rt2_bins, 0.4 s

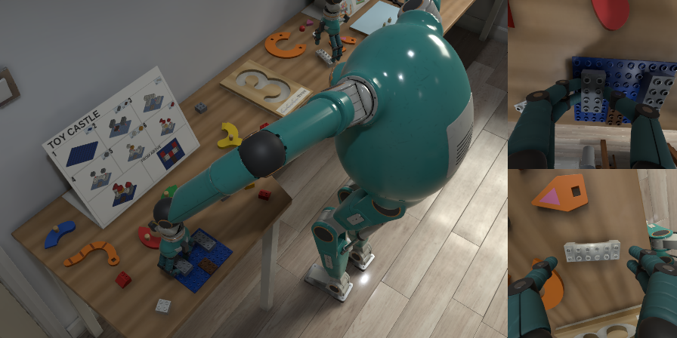R 401 -350 50, -1 0 -100, -92 39 1, 105, tips 0 -61 146, 12 61 147, -12 61 147. L 244 677 30, 0 1 -100, -2 -100 -1, 26, tips 0 22 145, 12 -21 146, -12 -21 146. Base. Camera -289 1073 1195, 38 -52 -77, -80 -59 1

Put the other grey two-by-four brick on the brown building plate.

0 128 128 128 128 128 128 43 128 128 128 128 128 128 128 128 128 128 128 124 128 128 128 233 128 128 128 128 128 128 128 128 128 128 128 128
